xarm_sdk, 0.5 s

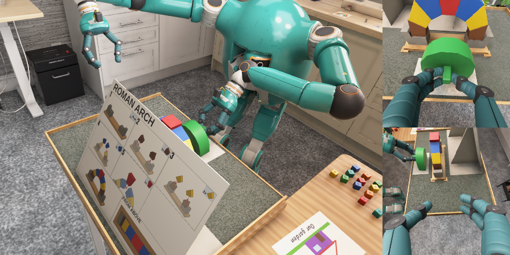R 609 -299 227, 16 57 -81, 96 -27 0, 53, tips 0 -36 145, 12 34 147, -12 35 147. L 516 39 67, 68 -18 -71, -26 -97 0, 11, tips 0 15 145, 12 -12 146, -12 -13 146. Base. Camera 1134 379 648, -65 -41 -64, -59 81 8
right.set_servo_cartesian([609.3, -299.4, 226.7, -180.0, -36.2, 74.5])
right.set_gripper_position(358)
right.move_thumb(0.0, -35.7, 145.1)
right.move_index(11.5, 34.3, 146.5)
right.move_middle(-11.5, 34.5, 146.9)
left.set_servo_cartesian([515.8, 39.3, 66.8, -179.8, -44.9, -15.0])
left.set_gripper_position(72)
left.move_thumb(0.0, 15.4, 145.2)
left.move_index(11.5, -12.2, 146.2)
left.move_middle(-11.5, -12.6, 146.5)
base.move(0.0, 0.0, 0.0)

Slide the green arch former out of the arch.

right.set_servo_cartesian([609.2, -299.5, 226.9, -180.0, -36.2, 74.5])
right.set_gripper_position(362)
right.move_thumb(0.0, -36.0, 145.2)
right.move_index(11.5, 34.7, 146.6)
right.move_middle(-11.5, 34.9, 146.9)
left.set_servo_cartesian([506.0, 42.0, 58.5, -179.8, -44.7, -14.9])
left.set_gripper_position(0)
left.move_thumb(0.0, 1.0, 138.5)
left.move_index(11.5, -1.2, 141.9)
left.move_middle(-11.5, -1.5, 141.9)
